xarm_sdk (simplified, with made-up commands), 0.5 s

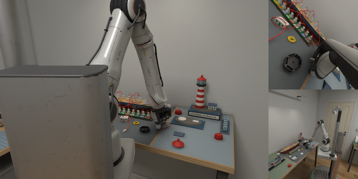R 508 -215 5, 12 -13 -98, 99 -5 13, 6, tips 25 47 154, 25 87 157, 9 61 105, -14 57 94, -30 55 85. Base. Camera -491 -192 534, 95 11 -29, 11 -99 -2
arm.set_servo_cartesian([508.0, -215.5, 4.6, 172.6, 7.2, 86.1])
arm.set_gripper_position(38)
arm.move_thumb(24.5, 46.7, 154.2)
arm.move_index(25.0, 87.0, 157.0)
arm.move_middle(8.8, 61.3, 105.0)
arm.move_ring(-14.2, 57.0, 93.7)
arm.move_little(-30.0, 55.4, 84.5)
base.move(0.0, 0.0, 0.0)

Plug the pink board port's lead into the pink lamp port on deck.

arm.set_servo_cartesian([507.7, -215.2, 5.1, 172.5, 7.2, 86.2])
arm.set_gripper_position(0)
arm.move_thumb(24.5, 51.4, 154.8)
arm.move_index(25.9, 79.7, 157.1)
arm.move_middle(8.6, 61.6, 105.4)
arm.move_ring(-14.3, 57.6, 93.3)
arm.move_little(-29.5, 55.4, 84.5)
